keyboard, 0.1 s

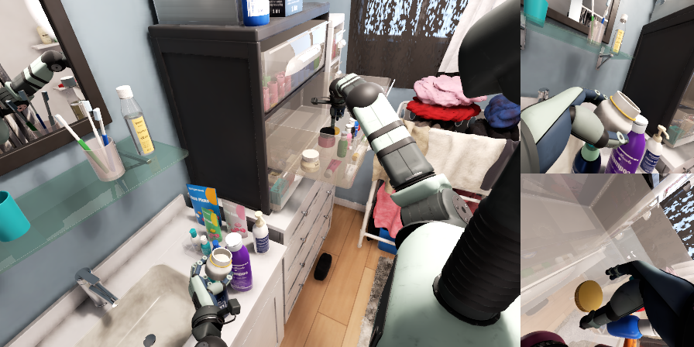R 266 508 993, -1 100 0, 33 1 94, 81, tips 13 -8 104, 20 86 105, 5 87 106, -9 33 55. L -141 574 389, 37 31 88, 86 24 -45, 56, tips 12 -6 105, 20 -75 105, 6 -74 105, -9 -36 46. Camera 774, -4 60 80, 100 7 0

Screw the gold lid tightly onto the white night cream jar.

R> s1 L> x15
